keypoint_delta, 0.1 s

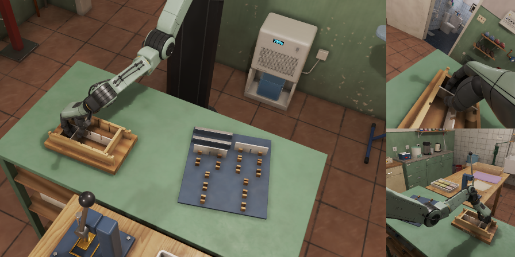R -363 1256 985, -4 100 -9, -93 0 37, 14, tips 19 40 149, 31 73 150, 9 73 150, -13 48 79. Base. Camera 1333, 6 77 63, 100 -7 0

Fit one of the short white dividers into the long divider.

R507475500501500500500500498t500499500i500499500m500501500r500500500 B500500500
